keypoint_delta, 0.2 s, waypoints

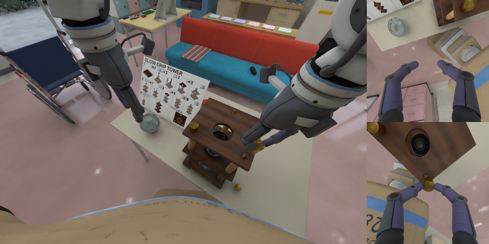R 165 254 124, 0 100 1, 98 0 22, 21, tips 0 -17 145, 0 20 146. L -123 232 203, 0 100 -1, 66 -1 -75, 40, tips 0 29 146, 0 -28 146. Base. Head 4 54. Camera 634, 0 81 59, 100 0 0

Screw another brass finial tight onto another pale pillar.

R492509498512500501483500496t500520491i500469485 L500500500504500497498500504t500500500i500500500 B500500500 E500500
